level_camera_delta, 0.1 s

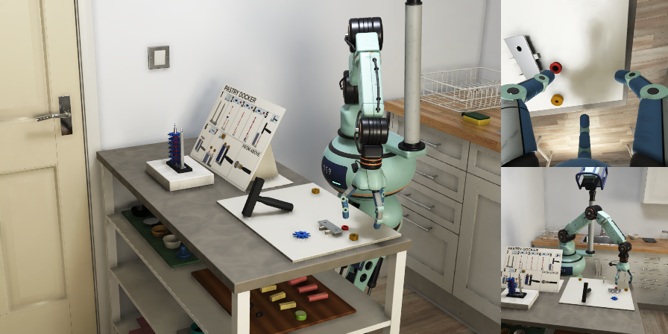R 337 801 1860, 0 100 0, 98 0 -20, 101, tips 0 -58 147, 51 30 147, -50 29 146. Base. Camera 1717, 0 33 94, 100 -1 0

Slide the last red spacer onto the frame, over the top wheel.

R499518499500500500501t500500500i500500499m500500500
